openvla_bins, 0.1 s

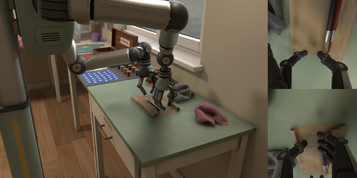R 153 74 1185, 6 91 42, -92 21 -34, 26, tips 0 -23 145, 23 21 146, 0 21 147, -23 21 146. L 78 12 1339, 10 95 29, -89 22 -40, 25, tips 0 22 145, 23 -103 129, 0 -21 147, -23 -103 129. Base. Camera 1327, -1 -92 -39

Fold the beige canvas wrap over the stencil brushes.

131 126 127 128 128 128 53 128 128 128 128 128 128 128 128 128 128 128 128 130 125 129 128 128 128 52 128 128 128 128 128 128 128 128 128 128 128 128 128 128 128
